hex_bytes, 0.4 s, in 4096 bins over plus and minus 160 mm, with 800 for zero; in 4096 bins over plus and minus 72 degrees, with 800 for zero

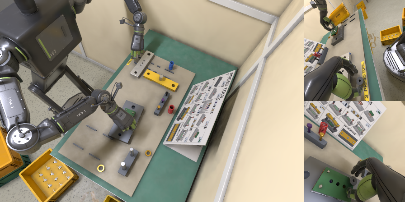R -67 885 332, 0 100 -1, 87 0 -50, 38, tips 15 21 124, 23 73 125, 7 73 125, -10 41 65, -22 40 59. L -47 928 820, 0 100 0, 13 0 99, 36, tips 15 -21 125, 24 -72 126, 6 -72 125, -10 -40 66, -21 -39 60. Base. Camera 972, 6 88 46, 100 -7 0

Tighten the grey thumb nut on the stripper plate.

7FD7FA8068108003DC9B380080080080080080080080080080080080080D7FB8128047FD7FD8008008009FD800800800800800800800800800800800800800800800800800800
